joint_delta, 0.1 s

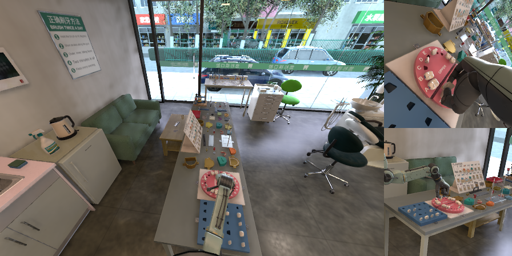R joints 17 12 91 3 -71 -27, 621 -154 66, -9 -21 -97, 99 9 -11, 3, tips 22 39 129, 24 69 130, 8 54 76, -13 52 68. Torso joints 819. Base. Head 5 36. Camera 117 7 939, 81 7 -59, 8 -100 0

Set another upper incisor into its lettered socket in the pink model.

R505530463590476332497t500506497i500496498m500500501r500500501 B500500500
